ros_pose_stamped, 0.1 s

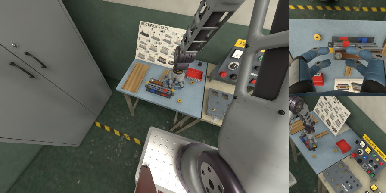R 608 160 947, 0 1 -100, 1 100 1, 36, tips 18 -26 130, 18 26 130, -18 27 130, -18 -26 130. Camera 187 210 1502, 46 15 -88, 31 -95 0
pose: {position: {x: 0.6083, y: 0.1600, z: 0.9468}, orientation: {x: 0.005, y: 1.000, z: 0.004, w: 0.002}}
gripper: {position: 0.0364}
thumb: {thumb_x: 0.0184, thumb_y: -0.0264, thumb_z: 0.1304}
index: {index_x: 0.0184, index_y: 0.0260, index_z: 0.1302}
middle: {middle_x: -0.0184, middle_y: 0.0265, middle_z: 0.1303}
ring: {ring_x: -0.0184, ring_y: -0.0265, ring_z: 0.1304}

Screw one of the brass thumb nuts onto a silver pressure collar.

pose: {position: {x: 0.6006, y: 0.1131, z: 0.9318}, orientation: {x: -0.195, y: 0.981, z: 0.000, w: 0.002}}
gripper: {position: 0.0365}
thumb: {thumb_x: 0.0184, thumb_y: -0.0256, thumb_z: 0.1306}
index: {index_x: 0.0184, index_y: 0.0263, index_z: 0.1303}
middle: {middle_x: -0.0184, middle_y: 0.0264, middle_z: 0.1303}
ring: {ring_x: -0.0184, ring_y: -0.0264, ring_z: 0.1311}
